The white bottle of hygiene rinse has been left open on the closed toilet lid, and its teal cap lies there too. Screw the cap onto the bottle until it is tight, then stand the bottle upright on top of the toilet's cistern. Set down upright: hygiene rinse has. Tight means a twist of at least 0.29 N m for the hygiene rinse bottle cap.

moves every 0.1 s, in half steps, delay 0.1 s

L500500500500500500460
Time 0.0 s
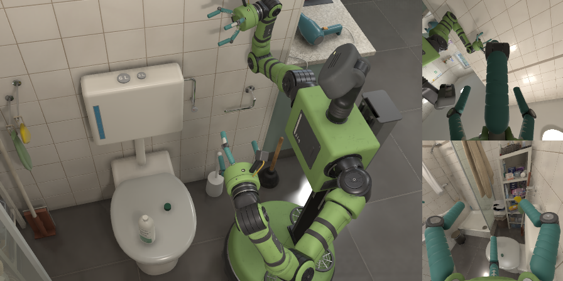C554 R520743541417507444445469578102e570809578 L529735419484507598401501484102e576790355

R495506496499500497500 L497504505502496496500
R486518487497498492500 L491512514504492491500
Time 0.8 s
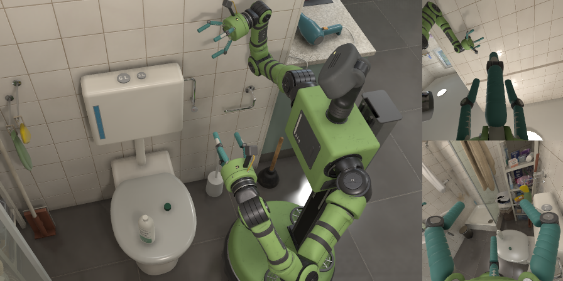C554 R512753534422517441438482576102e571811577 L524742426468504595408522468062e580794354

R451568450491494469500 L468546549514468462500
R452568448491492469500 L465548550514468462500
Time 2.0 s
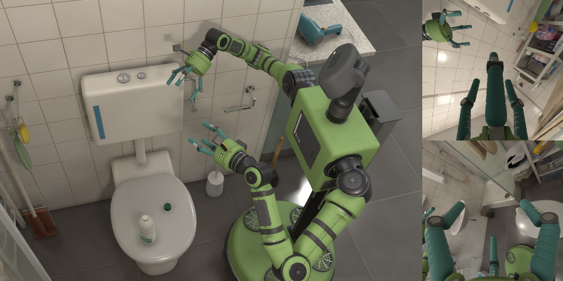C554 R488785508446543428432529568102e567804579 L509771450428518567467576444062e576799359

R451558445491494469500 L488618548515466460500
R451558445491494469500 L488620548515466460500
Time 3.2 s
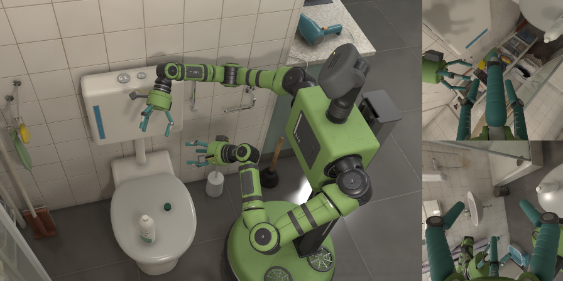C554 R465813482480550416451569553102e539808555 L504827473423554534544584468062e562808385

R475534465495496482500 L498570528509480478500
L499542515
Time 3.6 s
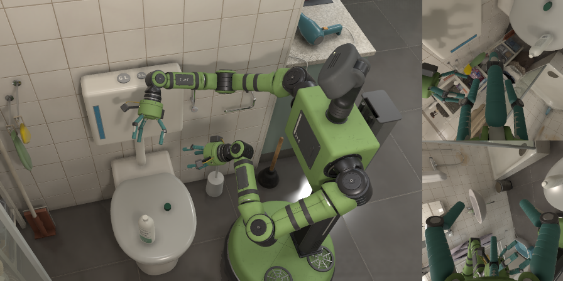C554 R461818477487550414457575550102e534808545 L503838477426561529557579477062e560811392

hold
hold
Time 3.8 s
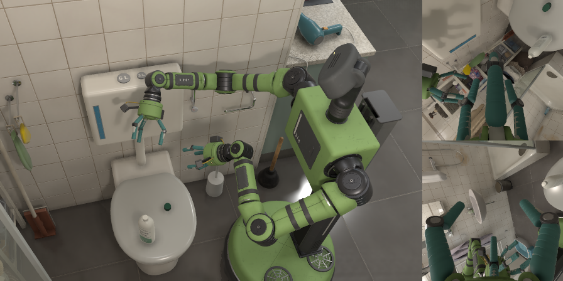C554 R461819477487550414457575550102e533808545 L504839477427562529557579477062e560811393

hold
R500502500 L500502500
R500508500e500508500 L500506500e500506500
R500516500e500516500 L500514500e500514500
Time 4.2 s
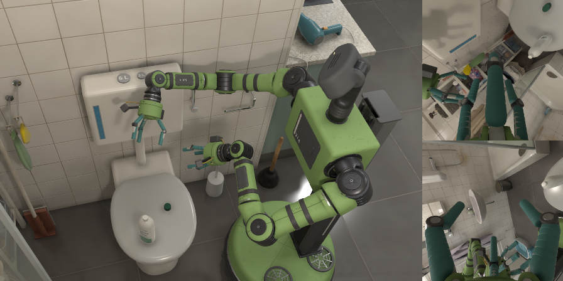C554 R461819476487550414457575550102e533808545 L504839477427562529557579477062e560811393

R500526500e500526500 L500524500e498524499
R500534500e500534500 L498534499e498532499
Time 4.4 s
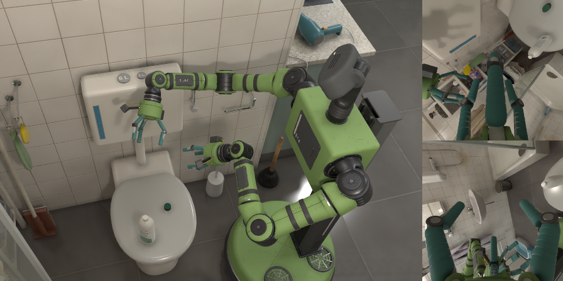C554 R461819477487550414457575550102e533809545 L504840477427562529557579477062e560812393

R500542500e500542500 L500542500e500542500
R500550500e500548500 L500550500e501550498
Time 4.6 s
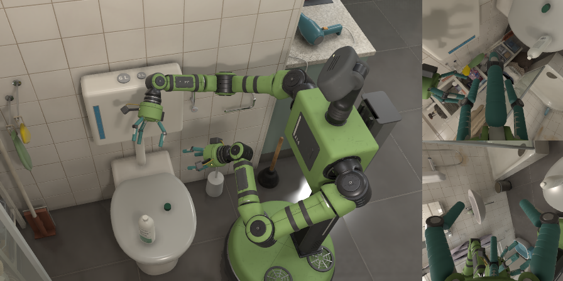C554 R461822476487550414457575550102e533811545 L504842477427562529557579477062e560814393

R500558500e501554498 L500558500e503556499
R500562500e501556498 L500564500e503558499
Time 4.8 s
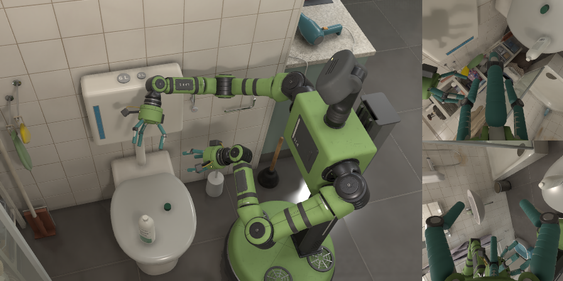C554 R461826477487550414457575550102e533815545 L504846477427562529557579477062e560818393

R500562500e501556498 L500562500e503558499
R500560500e500556500 L500560500e503558499
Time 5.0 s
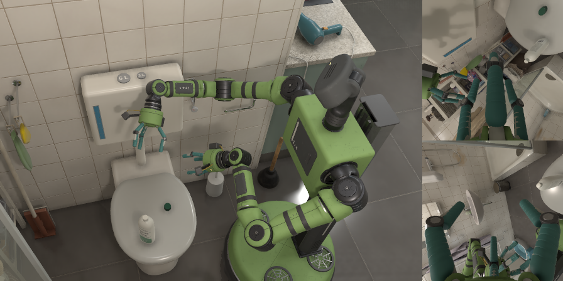C554 R461831476487550414457575550102e534820545 L504851477427562529557579477062e560823393

R500556500e500556500 L500556500e500556500
R500554500e500556500 L500556500e500556500
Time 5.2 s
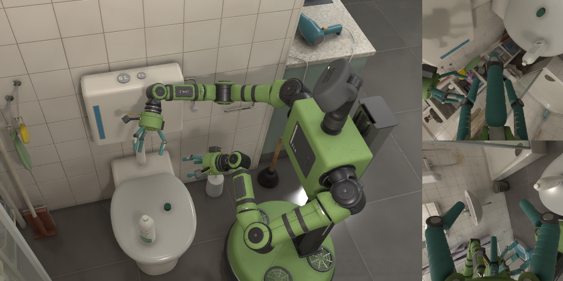C554 R461836476487550414457575550102e534824545 L504856477427562529557579477062e561827393

R499554502e500554500 L500554500e500556500
R500556500e500554500 L500556500e500556500
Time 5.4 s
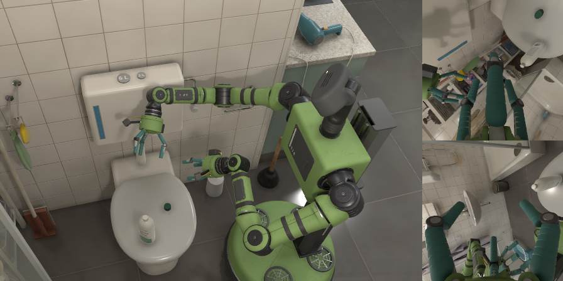C554 R461840476487550414457575550102e534829545 L504860477427562529557579477062e561832393

R500558500e500556500 L500556500e500556500
R500556500e500556500 L500556500e500556500
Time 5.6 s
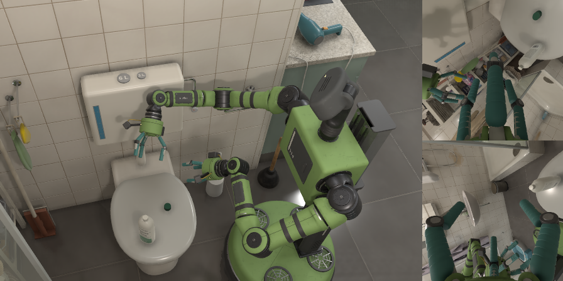C554 R461844477487550414457575550102e534833545 L503864477427562529557579477062e561836393

R500556500e500556500 L500556500e500556500
R500554500e498556499 L500554500e500556500
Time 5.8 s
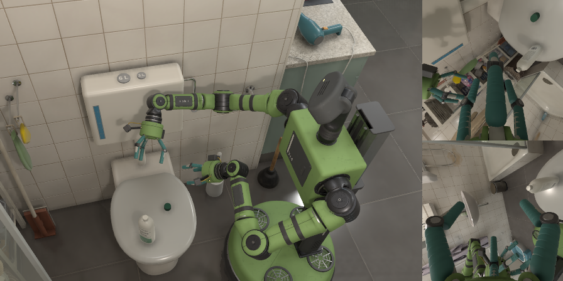C554 R461849477487550414457575550102e534838545 L504870477427562529557579477062e561841393

R500556500e500556500 L500556500e500556500
R500556500e500556500 L500556500e500556500
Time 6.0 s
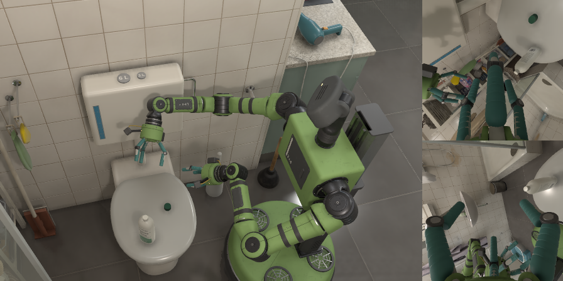C554 R461854477487550414457575550102e534842545 L503874477427562529557579477062e561846393

R500554500e500556500 L500556500e500556500
R500558500e500556500 L500558500e500556500
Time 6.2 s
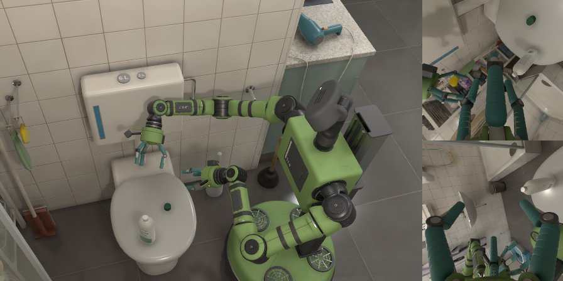C554 R461858477487550414457575550102e534847545 L504879477427562529557579477062e561850393

R500556500e500556500 L500556500e500556500
R500556500e500556500 L500556500e500556500
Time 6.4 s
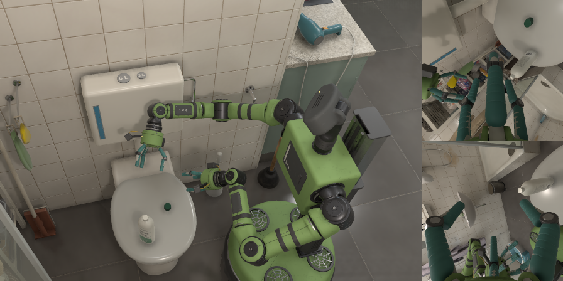C554 R461863477487550414457575550102e534851545 L503883477427562529557579477062e561855393

R500558500e500556500 L500556500e500558500
R500556500e500556500 L500556500e500558500
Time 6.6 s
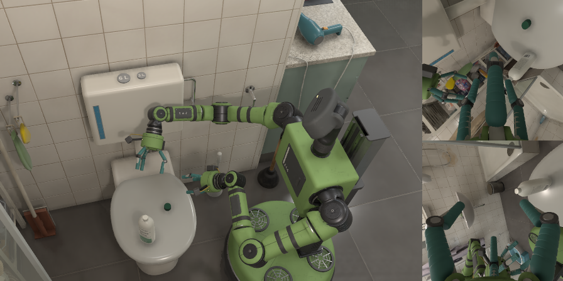C554 R461868476487550414457575550102e534856545 L503888477427562529557579477062e561859393

R500558500e500558500 L500558500e500558500
R500556500e498556499 L500556500e500556500
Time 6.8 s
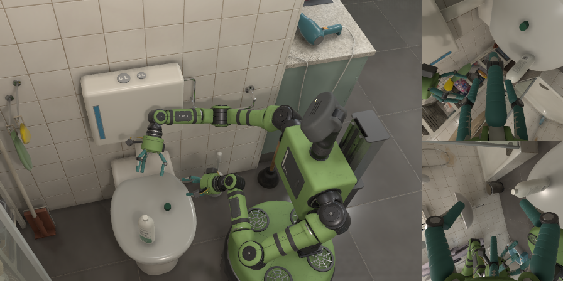C554 R461872476487550414457575550102e534861545 L503892477427562529557579477062e561864393

R500558500e501556498 L500558500e500556500
R500556500e500556500 L500556500e500556500
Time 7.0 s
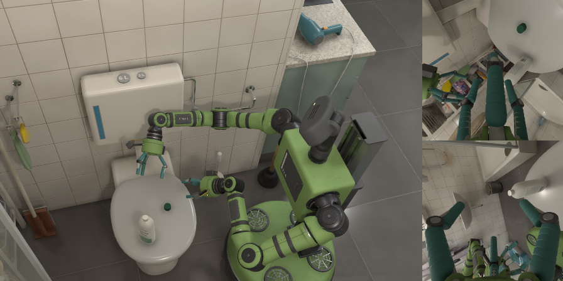C554 R461877477487550414457575550102e534865545 L503897477427562529557579477062e561869393

R500556500e500556500 L500556500e500556500
R500556500e500556500 L500556500e500556500
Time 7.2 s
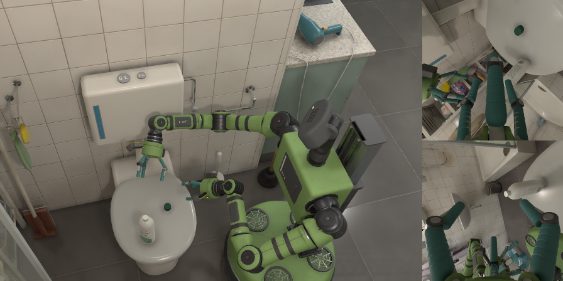C554 R461881477487550414457575550102e534870545 L503902477427562529557579477062e561873393

R500556500e500556500 L500556500e500556500
R500556500e500556500 L500556500e500556500
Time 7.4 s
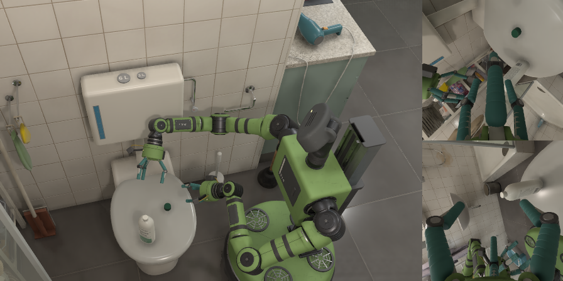C554 R461886477487550414457575550102e534874545 L503906477427562529557579477062e561878393

R500554500e500556500 L500554500e500556500
R500556500e500556500 L500556500e500556500
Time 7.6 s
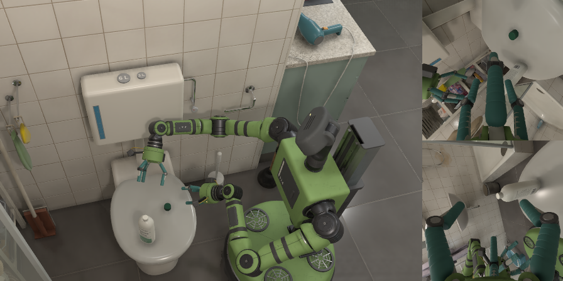C554 R461890477487550414457575550102e534879545 L503911477427562529557579477062e561882393

R500554500e500556500 L500556500e500556500
R500556500e500556500 L500558500e500556500
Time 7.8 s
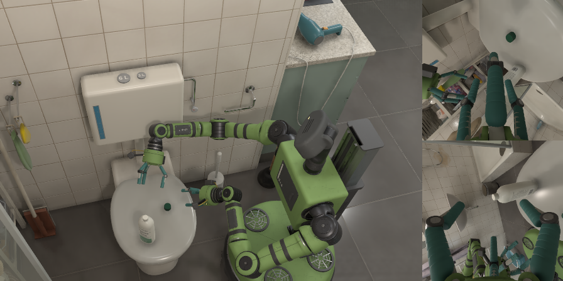C554 R461895477487550414457575550102e534883545 L503915477427562529557579477062e561887393

R500556500e500556500 L500556500e500556500
R500556500e500556500 L500556500e500556500
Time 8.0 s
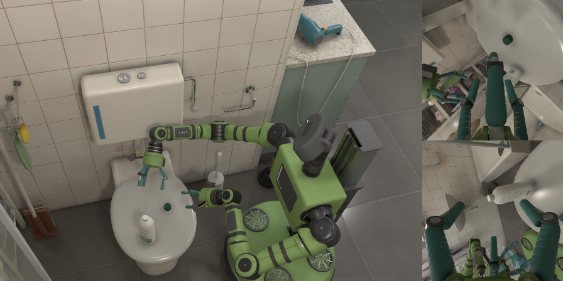C554 R461899477487550414457575550102e534888545 L503920477427562529557579477062e561891393

R500556500e500556500 L500554500e500556500
R500554500e498554499 L500552500e500554500
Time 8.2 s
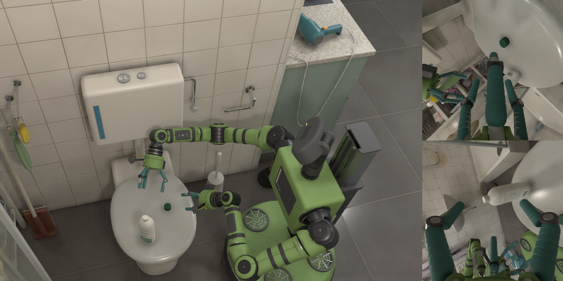C554 R461904477487550414457575550102e534892545 L503924477427562529557579477062e561896393

R500548500e498552499 L500546500e498550499
R500538500e497546501 L500538500e496544498
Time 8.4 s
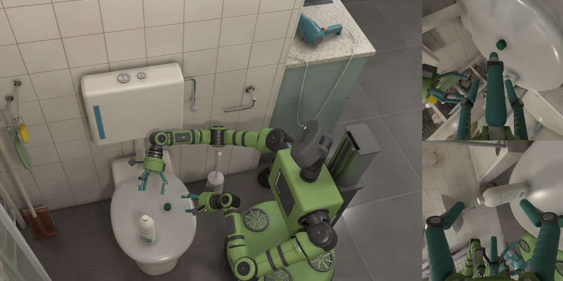C554 R461908477487550414457575550102e534897545 L503929477427562529557579477062e561900393

R500528500e497536501 L500530500e496534498
R500518500e497524501 L500520500e498524499
